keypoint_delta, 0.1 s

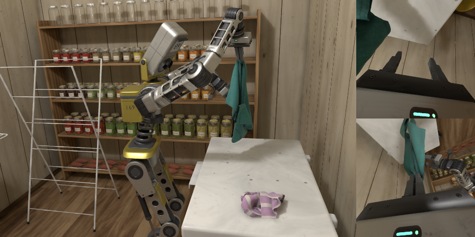R 276 166 1411, 22 88 41, -88 0 47, 2. L 311 432 1622, 69 71 -16, 22 0 98, 70. Base. Camera 1535, -1 30 95, 100 4 0

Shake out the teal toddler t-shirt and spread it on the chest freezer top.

R500500500496500502504500498 L500500500500500500500500500 B500500500
